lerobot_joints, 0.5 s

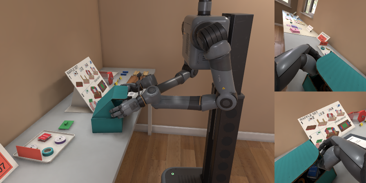R joints -9 17 -44 103 -54 -45 142, 512 -35 115, 63 58 -52, 67 -74 -1, 32, tips 17 25 124, 26 75 124, 6 71 125, -13 42 61. L joints -25 4 -26 107 -65 -39 140, 503 170 121, 79 -34 -51, -40 -92 0, 3, tips 18 -37 123, 24 -58 125, 6 -56 123, -13 -42 58. Torso joints 730. Base. Camera 328 1170 622, 5 -93 -36, -100 -5 -2
{"right_j1.pos": -9.1, "right_j2.pos": 16.7, "right_j3.pos": -44.4, "right_j4.pos": 102.9, "right_j5.pos": -54.1, "right_j6.pos": -45.0, "right_j7.pos": 141.7, "right_grip.pos": 33, "right_thumb_x.pos": 17.1, "right_thumb_y.pos": 24.7, "right_thumb_z.pos": 123.5, "right_index_x.pos": 26.1, "right_index_y.pos": 74.7, "right_index_z.pos": 124.4, "right_middle_x.pos": 5.6, "right_middle_y.pos": 71.4, "right_middle_z.pos": 124.6, "right_ring_x.pos": -13.4, "right_ring_y.pos": 41.9, "right_ring_z.pos": 61.0, "left_j1.pos": -25.0, "left_j2.pos": 3.8, "left_j3.pos": -25.7, "left_j4.pos": 107.4, "left_j5.pos": -65.1, "left_j6.pos": -39.0, "left_j7.pos": 139.9, "left_grip.pos": 3, "left_thumb_x.pos": 17.8, "left_thumb_y.pos": -37.3, "left_thumb_z.pos": 122.8, "left_index_x.pos": 24.4, "left_index_y.pos": -57.6, "left_index_z.pos": 124.6, "left_middle_x.pos": 5.6, "left_middle_y.pos": -55.8, "left_middle_z.pos": 123.2, "left_ring_x.pos": -13.4, "left_ring_y.pos": -41.9, "left_ring_z.pos": 58.2, "t1.pos": 729.7, "forward.pos": 0.0, "left.pos": 0.0, "turn_left.pos": 0.0}

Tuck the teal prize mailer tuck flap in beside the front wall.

{"right_j1.pos": -15.0, "right_j2.pos": 24.3, "right_j3.pos": -43.1, "right_j4.pos": 112.8, "right_j5.pos": -53.7, "right_j6.pos": -42.9, "right_j7.pos": 138.1, "right_grip.pos": 40, "right_thumb_x.pos": 17.1, "right_thumb_y.pos": 19.7, "right_thumb_z.pos": 123.6, "right_index_x.pos": 26.0, "right_index_y.pos": 74.3, "right_index_z.pos": 124.9, "right_middle_x.pos": 5.6, "right_middle_y.pos": 74.1, "right_middle_z.pos": 124.9, "right_ring_x.pos": -13.4, "right_ring_y.pos": 40.8, "right_ring_z.pos": 65.5, "left_j1.pos": -24.8, "left_j2.pos": 3.8, "left_j3.pos": -25.7, "left_j4.pos": 107.2, "left_j5.pos": -64.9, "left_j6.pos": -39.0, "left_j7.pos": 139.7, "left_grip.pos": 0, "left_thumb_x.pos": 18.5, "left_thumb_y.pos": -40.6, "left_thumb_z.pos": 122.4, "left_index_x.pos": 24.0, "left_index_y.pos": -53.2, "left_index_z.pos": 123.3, "left_middle_x.pos": 5.6, "left_middle_y.pos": -55.4, "left_middle_z.pos": 123.2, "left_ring_x.pos": -13.6, "left_ring_y.pos": -41.9, "left_ring_z.pos": 58.4, "t1.pos": 729.6, "forward.pos": 0.0, "left.pos": 0.0, "turn_left.pos": 0.0}
